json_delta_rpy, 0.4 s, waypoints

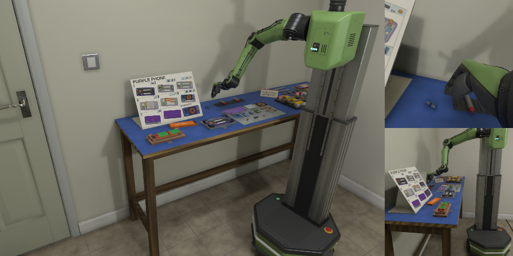R 120 -689 94, 17 -39 -91, -39 -87 30, 0, tips 15 42 124, 16 53 126, 6 43 69, -10 41 61. Base. Camera 1358 634 722, -56 -70 -44, -78 62 1

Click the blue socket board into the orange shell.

{"arm": {"position": {"x": 22.4, "y": 3.5, "z": -29.2}, "rotation": {"roll": 4.8, "pitch": -9.8, "yaw": -5.1}, "thumb": {"thumb_x": 0.5, "thumb_y": 4.6, "thumb_z": -1.7}, "index": {"index_x": 0.5, "index_y": -4.0, "index_z": -1.2}, "middle": {"middle_x": 0.0, "middle_y": 0.0, "middle_z": 0.6}, "ring": {"ring_x": 0.0, "ring_y": -0.7, "ring_z": 0.5}}, "base": {"forward": 0.1, "left": 0.0, "turn_left": 0.0}}
